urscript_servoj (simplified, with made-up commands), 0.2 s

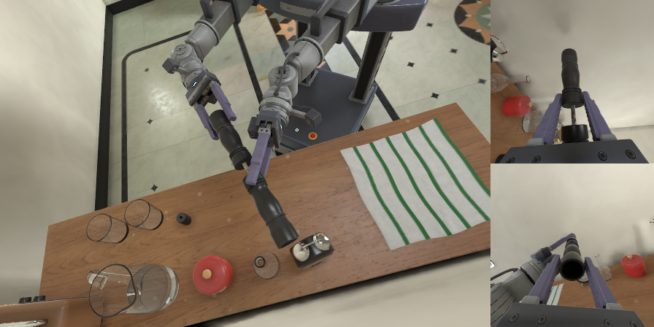R joints -2 74 75 90 -57 123, 725 47 295, 53 85 0, 71 -44 -55, 48. L joints -6 58 70 -90 -21 -1, 805 177 296, 96 26 0, 0 -1 100, 40. Torso joints 607. Camera 909 320 723, -27 -37 -89, -52 83 -20
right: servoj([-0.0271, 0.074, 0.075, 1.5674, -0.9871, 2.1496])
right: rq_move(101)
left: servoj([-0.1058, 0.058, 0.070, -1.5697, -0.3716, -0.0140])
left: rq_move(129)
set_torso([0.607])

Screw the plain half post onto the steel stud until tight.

right: servoj([-0.0272, 0.074, 0.075, 1.5696, -0.9868, 1.5891])
left: servoj([-0.1058, 0.058, 0.070, -1.5701, -0.3717, -0.0130])
left: rq_move(159)
